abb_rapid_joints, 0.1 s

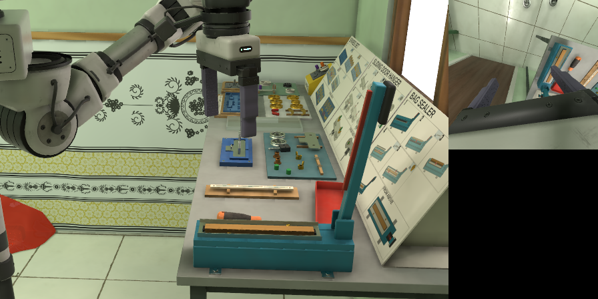R joints -33 114 58 118 55 103 73, 519 -203 1188, 4 -3 -100, -18 98 -3, 110. Torso joints 659. Base. Camera 311 -921 1423, 25 90 -36, 96 -27 1
MoveAbsJ [-32.6,114.1,57.5,118.0,54.9,102.8,72.6], vmax, fine, tool0;
g_MoveTo 109.7;
Set_torso [659.1];
Set_base [0.0,0.0,0.0];

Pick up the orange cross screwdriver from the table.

MoveAbsJ [-43.6,112.0,58.1,125.6,59.9,97.1,59.5], vmax, fine, tool0;
g_MoveTo 92.0;
Set_base [0.0,0.1,0.0];
